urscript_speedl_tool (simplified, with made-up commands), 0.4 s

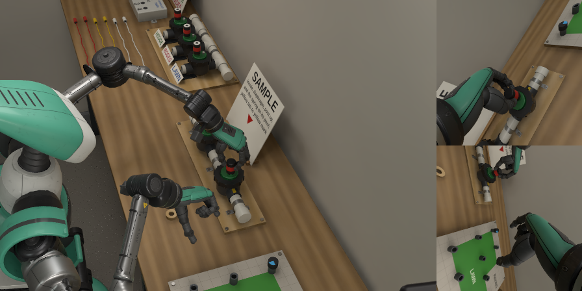R -1 1071 854, 41 87 -28, 56 0 83, 56, tips 15 -2 124, 15 95 125, 6 43 74, -10 40 66, -21 39 59. L 72 1179 1165, -1 100 1, -98 -1 18, 20, tips 16 -29 124, 25 -63 126, 6 -64 125, -10 -42 56, -21 -41 52. Base. Camera 1317, 2 69 72, 100 -3 0

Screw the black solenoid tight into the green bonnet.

right: speedl(in_tool([0.000, 0.000, 0.000, 0.00, 0.00, 0.00]), a=5)
right: rq_move(103)
right: set_thumb([0.000, 0.000, 0.000])
right: set_index([0.000, 0.000, 0.000])
right: set_middle([0.000, 0.000, 0.000])
right: set_ring([0.000, 0.000, 0.000])
right: set_little([0.000, 0.000, 0.000])
left: speedl(in_tool([0.001, 0.001, 0.000, -0.01, -0.01, 1.90]), a=5)
left: rq_move(243)
left: set_thumb([0.000, 0.000, 0.000])
left: set_index([0.000, 0.000, 0.000])
left: set_middle([0.000, 0.000, 0.000])
left: set_ring([0.000, 0.000, 0.000])
left: set_little([0.000, 0.000, 0.000])
set_base([0.000, 0.000, 0.000])
